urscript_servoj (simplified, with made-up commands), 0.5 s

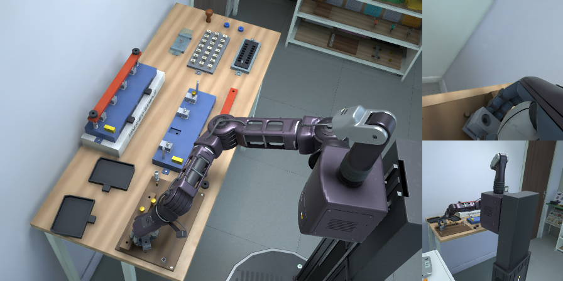R joints 70 14 -87 88 40 -66 58, 542 85 28, 0 0 -100, 92 40 0, 18, tips 13 24 104, 19 55 105, 5 54 105, -8 34 54, -18 33 48. Torso joints 704. Base. Camera 381 614 1284, 1 -59 -80, -99 -13 8
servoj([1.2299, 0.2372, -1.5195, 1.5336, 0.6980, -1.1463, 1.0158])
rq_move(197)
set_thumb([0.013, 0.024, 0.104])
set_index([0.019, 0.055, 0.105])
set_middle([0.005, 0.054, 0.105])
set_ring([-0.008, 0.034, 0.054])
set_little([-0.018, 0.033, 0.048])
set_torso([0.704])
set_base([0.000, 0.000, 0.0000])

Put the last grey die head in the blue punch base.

servoj([1.3355, 0.3804, -1.4872, 1.6743, 0.8633, -1.1491, 0.8885])
rq_move(243)
set_thumb([0.016, 0.048, 0.094])
set_index([0.019, 0.041, 0.101])
set_middle([0.004, 0.042, 0.100])
set_ring([-0.008, 0.034, 0.051])
set_little([-0.017, 0.033, 0.045])
